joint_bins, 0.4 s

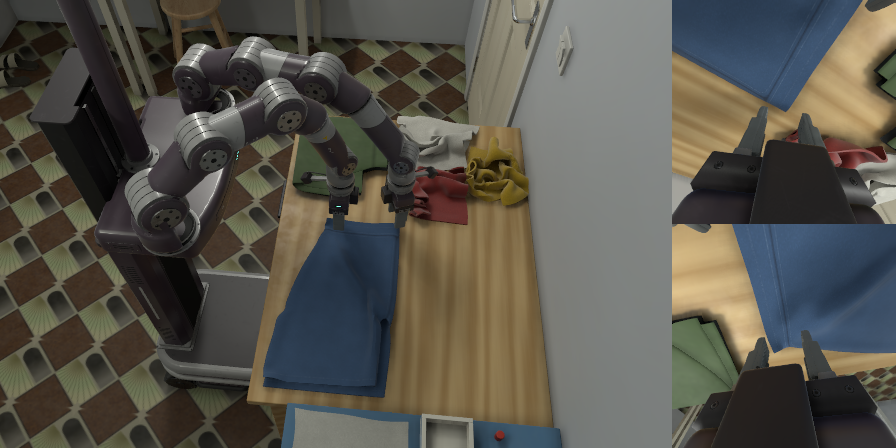R joints -34 50 21 86 -4 25 38, 407 39 872, -1 -4 -100, 0 -100 4, 48. L joints -13 66 10 64 4 39 -151, 557 61 869, 0 -5 -100, -33 94 -5, 45. Torso joints 786. Base. Camera 496 -846 2140, -6 56 -83, 99 10 -1

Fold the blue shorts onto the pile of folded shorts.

120 142 123 112 121 140 140 130 129 131 130 126 134 124 83 123 128 128 128 128
